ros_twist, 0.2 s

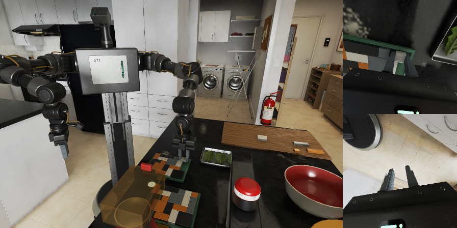R 521 -211 1013, 0 0 -100, 99 15 0, 30. L 588 337 935, 0 0 -100, 53 85 0, 25. Base. Camera 1362 77 1496, -90 23 -36, 25 97 0

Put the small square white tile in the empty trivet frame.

right_twist: {linear: {x: 0.000, y: 0.000, z: 0.000}, angular: {x: 0.00, y: 0.00, z: 0.00}}
right_gripper: {position: 0.030}
left_twist: {linear: {x: -0.004, y: 0.003, z: -0.013}, angular: {x: -0.02, y: 0.01, z: 0.00}}
left_gripper: {position: 0.021}
cmd_vel: {linear: {x: 0.000, y: 0.000}, angular: {z: 0.00}}
